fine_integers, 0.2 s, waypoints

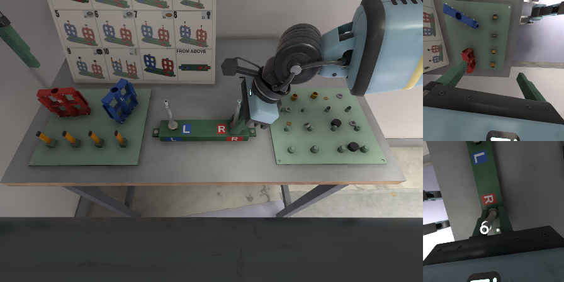R 470 -58 34, 0 38 -93, 100 1 0, 22. L 433 331 198, -1 1 -100, -99 17 1, 110. Base. Head 0 60. Camera 191 0 437, 50 0 -87, 0 -100 0
47022,-5789,3390,-20036,-20156,-3931,2229,43295,33105,19788,-20222,24013,164,11000,0,0,0,14,10489

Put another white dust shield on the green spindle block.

47120,-5789,3391,-20038,-20161,-3937,3528,43297,33102,19785,-20222,24014,165,11000,2,1,0,29,10476
